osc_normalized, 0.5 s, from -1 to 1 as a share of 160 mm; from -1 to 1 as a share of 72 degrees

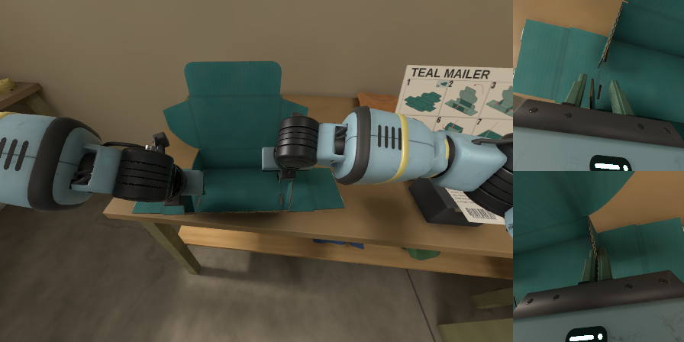R 583 -67 53, 52 1 -86, 2 -100 0, 2. L 519 168 51, 54 2 -84, 3 -100 0, 40. Base. Head 0 48. Camera 226 0 438, 67 0 -74, 0 -100 0

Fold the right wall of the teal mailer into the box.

[0.000, 0.000, 0.000, 0.000, 0.000, 0.000, 0.99, 0.137, -0.021, -0.105, 0.000, 0.006, 0.000, 0.47, 0.000, 0.000, 0.000, 0.000, 0.000]
